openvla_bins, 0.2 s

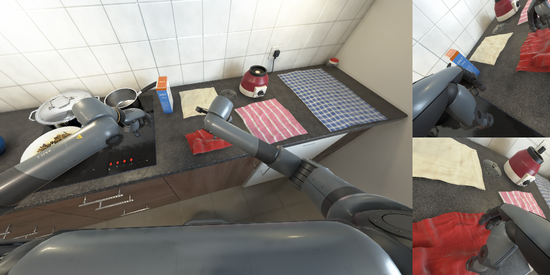R 63 -33 708, -10 72 69, 44 -59 68, 75, tips 17 1 123, 28 92 124, 6 93 124, -17 92 121. L -267 -34 602, 0 56 83, -30 79 -54, 50, tips 16 -14 124, 27 -80 125, 6 -81 125, -16 -80 121. Base. Head -2 55. Camera 1520, 0 -57 -82

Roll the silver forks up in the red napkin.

135 130 132 125 135 140 175 128 131 128 127 126 128 128 126 128 128 125 128 128 128 128 128 128 128 133 128 128 128 128 128 128 128 128 128 128 128 128 128 128 128 128 128
